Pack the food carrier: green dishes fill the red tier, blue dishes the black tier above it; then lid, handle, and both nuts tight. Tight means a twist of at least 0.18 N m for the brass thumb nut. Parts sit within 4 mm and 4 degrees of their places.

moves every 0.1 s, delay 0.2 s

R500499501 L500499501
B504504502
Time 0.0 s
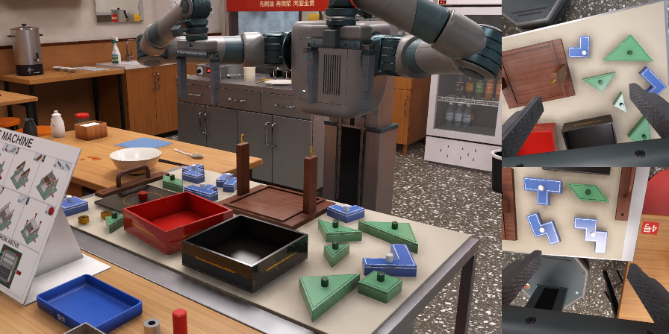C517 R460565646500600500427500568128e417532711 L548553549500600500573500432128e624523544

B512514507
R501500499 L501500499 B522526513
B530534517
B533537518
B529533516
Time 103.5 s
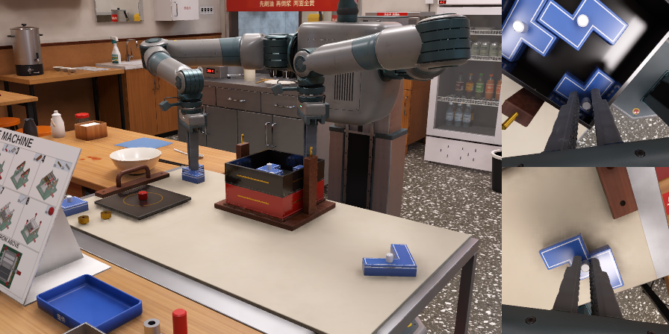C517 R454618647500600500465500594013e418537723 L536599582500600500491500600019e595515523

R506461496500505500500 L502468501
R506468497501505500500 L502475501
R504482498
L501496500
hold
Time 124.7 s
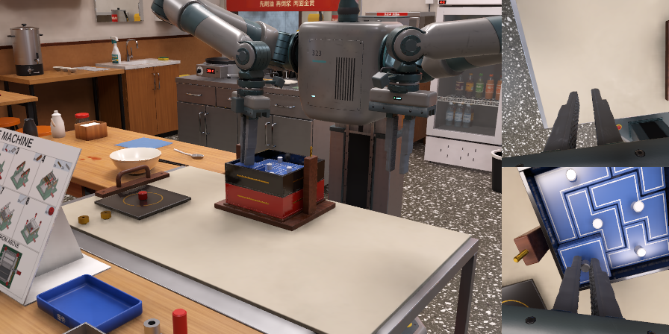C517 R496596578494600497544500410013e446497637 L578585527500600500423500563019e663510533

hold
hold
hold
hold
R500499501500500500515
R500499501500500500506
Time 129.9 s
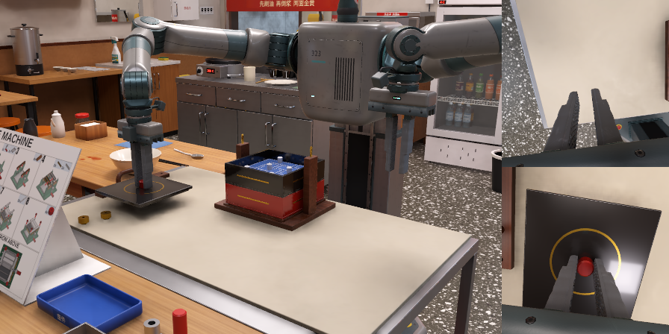C517 R428611589500600500578500437023e422519670 L578585527500600500423500563019e663511533

hold
hold
R508489501
R517478500
R529462499
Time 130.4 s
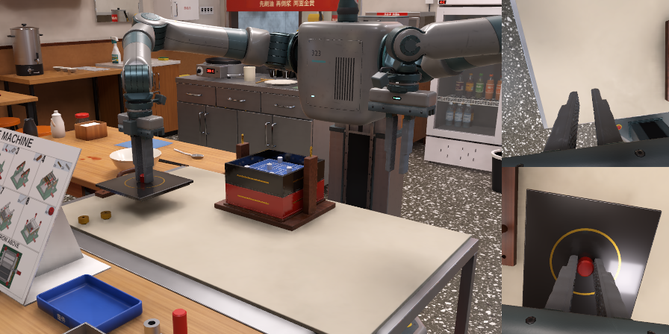C517 R429608589500600500578500437023e423516670 L578585527500600500423500563019e663511533

R539452498
R546443496
R551440496e515464489
R554439496e518462486
R558443496e520463484
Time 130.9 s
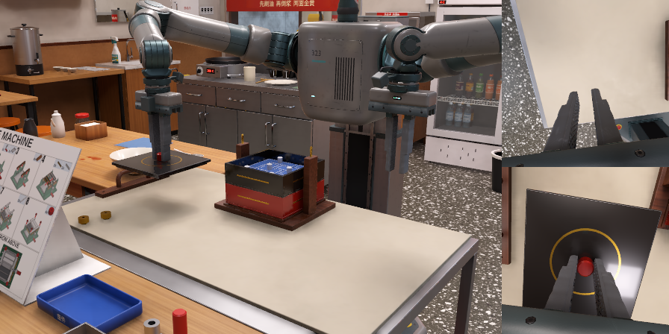C517 R445589587500600499578500437023e426504669 L578585527500600500423500563019e663511533

R565453496e522468478
R571463495e525471473
R575471495e528474469
R577474494e531475466
R577475494e534476465
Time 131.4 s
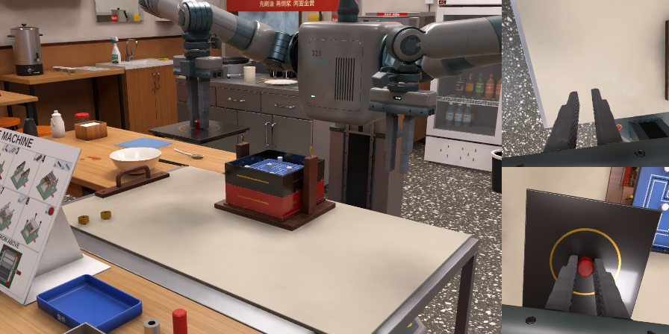C517 R470571584499600500578500437023e433491662 L578585527500600500423500563019e663511533

R577477495e537477464
R573486496e537482465
R566500496
R551522497
R535541498500501499500
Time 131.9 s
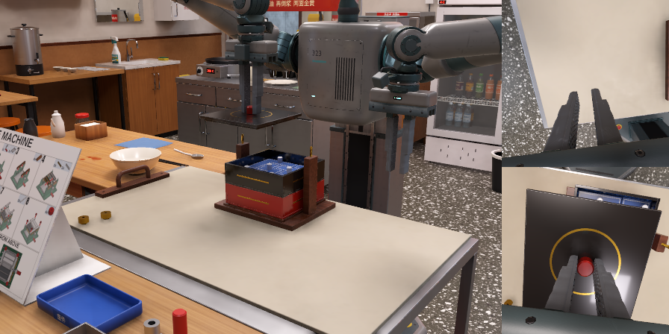C517 R505563581499600500578501437023e451479645 L578585527500600500423500563019e663511533

R519554500
R507555501
R502544501
R500530502
R500515502
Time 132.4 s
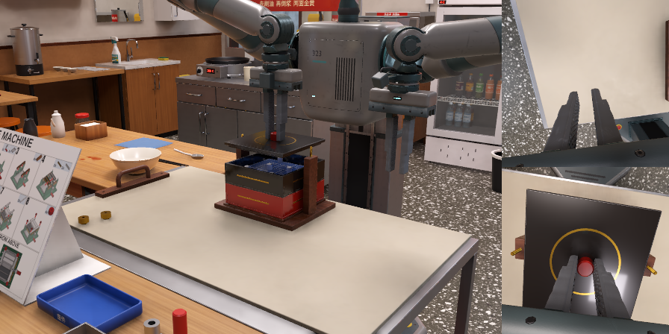C517 R514583580500600500577500437023e455488634 L578585527500600500423500564019e662511532

hold
hold
hold
hold
hold
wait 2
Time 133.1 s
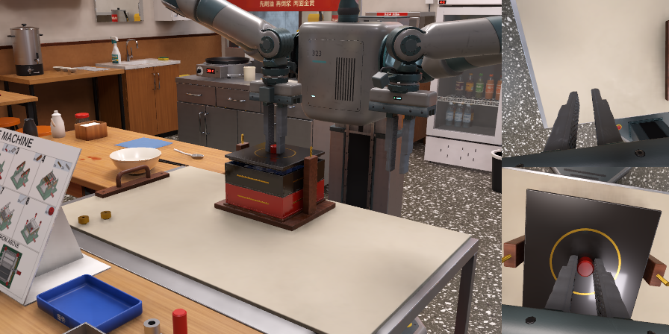C517 R514587580500600500577500437023e454490633 L578585527500600500423500563019e663511533

hold
R500501501
R500504501
R500505501
R500505501
R500505502
R500505502
hold
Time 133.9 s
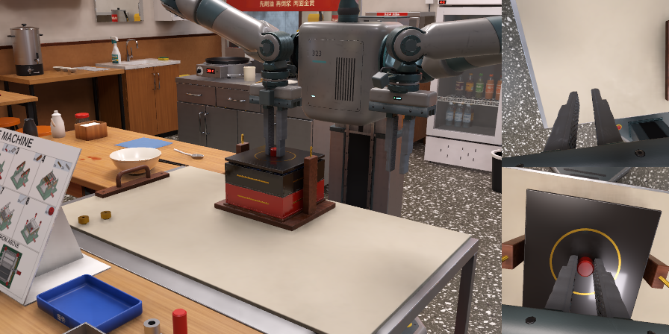C517 R514590580500600500577500437023e454492632 L578585527500600500423500563019e663511532

hold
hold
R500499501500500500514
R500499501500500500512
hold
R500498502
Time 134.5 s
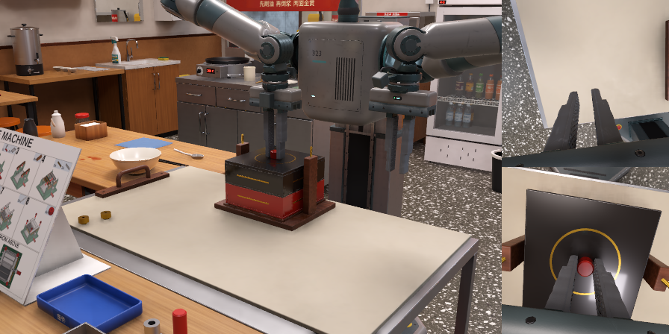C517 R514591580500600500577500437036e454492632 L578585527500600500423500563019e663511532

R500493502
R499485502
R496472503e500484510
R491461505
R478459511
